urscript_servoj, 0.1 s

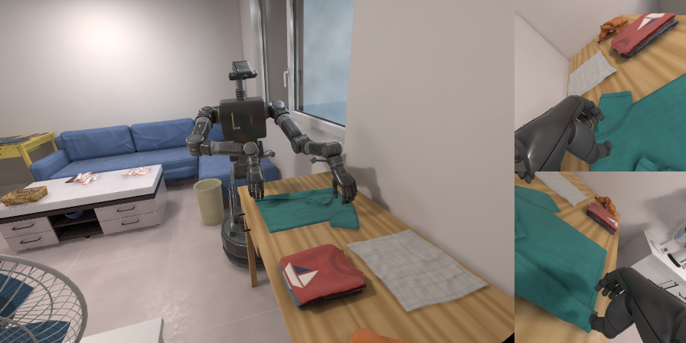R joints 76 11 -87 84 -144 77 -103, 557 30 817, 0 0 -100, 100 1 0, 43, tips 13 18 123, 23 76 127, 3 75 126, -13 75 122, -27 76 109. L joints 60 15 -1 47 8 -66 2, 705 372 827, 0 0 -100, -98 -21 0, 40, tips 15 -20 124, 21 -74 125, 4 -74 125, -12 -74 122, -28 -77 109. Torso joints 257. Base. Camera 1567 -45 1362, -92 7 -39, 10 99 -7
servoj([1.3249, 0.1999, -1.5256, 1.4627, -2.5120, 1.3376, -1.7943]) # right
rq_move(142) # right
set_thumb([0.013, 0.018, 0.123]) # right
set_index([0.023, 0.076, 0.127]) # right
set_middle([0.003, 0.075, 0.126]) # right
set_ring([-0.013, 0.075, 0.122]) # right
set_little([-0.027, 0.076, 0.109]) # right
servoj([1.0436, 0.2636, -0.0094, 0.8181, 0.1393, -1.1538, 0.0341]) # left
rq_move(150) # left
set_thumb([0.015, -0.020, 0.124]) # left
set_index([0.021, -0.074, 0.125]) # left
set_middle([0.004, -0.074, 0.125]) # left
set_ring([-0.012, -0.074, 0.122]) # left
set_little([-0.028, -0.077, 0.109]) # left
set_torso([0.257])
set_base([0.000, 0.000, 0.0000])

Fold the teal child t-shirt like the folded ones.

servoj([1.3195, 0.2104, -1.5315, 1.5252, -2.5248, 1.3885, -1.7398]) # right
rq_move(140) # right
set_thumb([0.014, 0.018, 0.124]) # right
set_index([0.022, 0.077, 0.127]) # right
set_middle([0.004, 0.076, 0.125]) # right
set_ring([-0.013, 0.076, 0.122]) # right
set_little([-0.027, 0.078, 0.109]) # right
servoj([1.0440, 0.2637, -0.0096, 0.8170, 0.1390, -1.1530, 0.0342]) # left
set_thumb([0.015, -0.019, 0.124]) # left
set_index([0.021, -0.075, 0.125]) # left
set_ring([-0.013, -0.074, 0.121]) # left
set_little([-0.028, -0.077, 0.110]) # left
set_base([0.000, 0.000, -0.0001])
